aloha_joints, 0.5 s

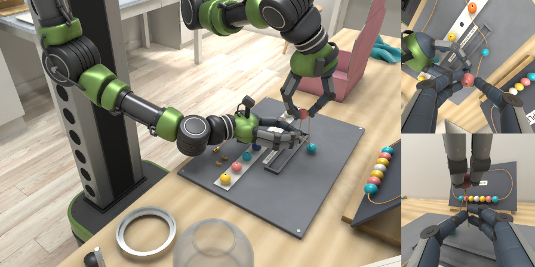R joints -12 3 72 103 -50 -20, 635 -1 80, 94 35 0, 35 -94 0, 0, tips 0 -8 144, 12 7 146, -12 7 146. L joints -27 32 80 -35 -90 -124, 641 2 147, 0 -1 -100, 82 58 0, 16, tips 0 18 145, 12 -16 146, -12 -16 147. Torso joints 648. Base. Camera 824 -615 523, -49 65 -59, 80 60 0
[-0.475, 0.556, 1.391, -0.602, -1.570, -2.168, 0.13, 0.000, 0.018, 0.145, 0.012, -0.016, 0.146, -0.012, -0.016, 0.147, -0.207, 0.045, 1.264, 1.794, -0.873, -0.345, 0.00, 0.000, -0.008, 0.144, 0.012, 0.007, 0.146, -0.012, 0.007, 0.146, 0.648, 0.000, 0.000, 0.000]

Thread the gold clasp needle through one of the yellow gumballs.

[-0.459, 0.569, 1.325, -0.597, -1.518, -2.150, 0.02, 0.000, 0.014, 0.144, 0.012, -0.013, 0.145, -0.012, -0.013, 0.146, -0.206, 0.050, 1.240, 1.809, -0.878, -0.369, 0.00, 0.000, -0.003, 0.142, 0.012, 0.003, 0.144, -0.012, 0.001, 0.144, 0.648, 0.000, 0.000, 0.000]
